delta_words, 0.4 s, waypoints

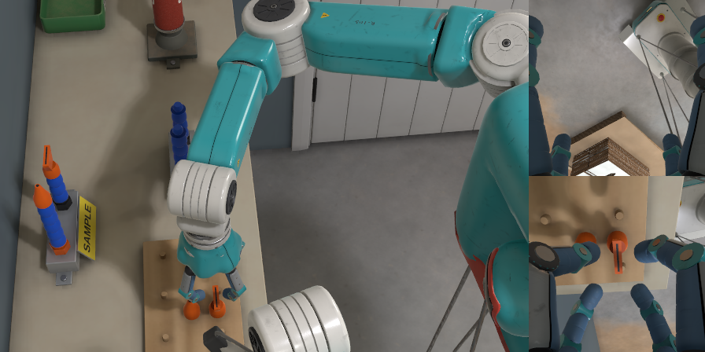R -71 1023 565, 1 100 0, 74 -1 -68, 39, tips 0 -26 123, 27 0 123, 0 26 123, -26 0 123. L 28 858 304, 0 100 0, -25 0 97, 126, tips 0 73 123, 73 0 123, 0 -73 123, -73 0 123. Base. Camera 1965, 0 81 59, 100 0 0

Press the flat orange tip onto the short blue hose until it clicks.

R right 2 down 8 near 8 ccw 2 tipleft 1t500500500i500500500m500500500r501500500 B500500500
